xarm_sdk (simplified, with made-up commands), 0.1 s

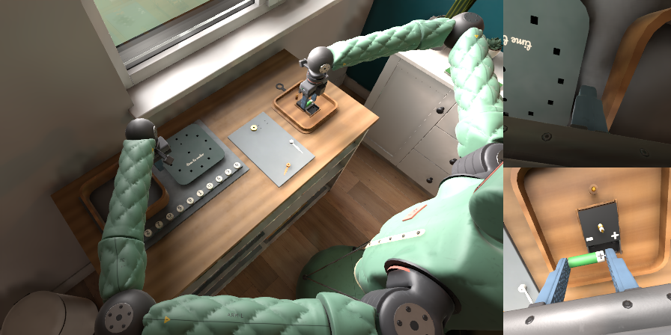R 670 -292 77, 0 0 -100, -8 -100 0, 49. L 873 310 60, 0 0 -100, 8 100 0, 0. Base. Camera 303 452 968, 32 -36 -88, -73 -69 1
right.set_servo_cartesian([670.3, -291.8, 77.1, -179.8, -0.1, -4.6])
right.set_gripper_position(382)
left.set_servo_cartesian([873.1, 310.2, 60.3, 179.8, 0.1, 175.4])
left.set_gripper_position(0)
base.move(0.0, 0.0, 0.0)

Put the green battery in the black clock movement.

right.set_servo_cartesian([657.6, -317.6, 57.6, -180.0, 0.1, -4.5])
right.set_gripper_position(304)
left.set_servo_cartesian([873.0, 309.4, 60.5, 179.7, 0.1, 175.4])
left.set_gripper_position(2)
base.move(0.0, -0.2, 0.0)
